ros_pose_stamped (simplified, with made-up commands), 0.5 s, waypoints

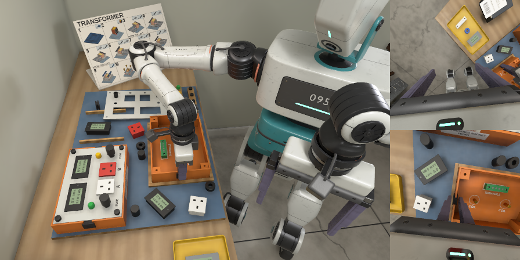R 322 -297 62, 0 0 -100, -82 -57 0, 22. L 439 22 294, 0 0 -100, 0 -100 0, 128. Base. Camera 758 -57 771, -63 -29 -72, -45 89 4
right_pose: {position: {x: 0.3218, y: -0.2967, z: 0.0620}, orientation: {x: 0.886, y: -0.464, z: 0.001, w: 0.001}}
right_gripper: {position: 0.0223}
left_pose: {position: {x: 0.4395, y: 0.0219, z: 0.2935}, orientation: {x: 1.000, y: 0.001, z: 0.001, w: 0.000}}
left_gripper: {position: 0.1280}
base: {forward: 0.0000, left: 0.0000, turn_left: 0.000}

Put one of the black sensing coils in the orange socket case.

right_pose: {position: {x: 0.3218, y: -0.2968, z: 0.0866}, orientation: {x: 0.886, y: -0.464, z: 0.000, w: 0.001}}
right_gripper: {position: 0.0243}
left_pose: {position: {x: 0.4396, y: 0.0217, z: 0.2933}, orientation: {x: 1.000, y: 0.001, z: 0.001, w: 0.000}}
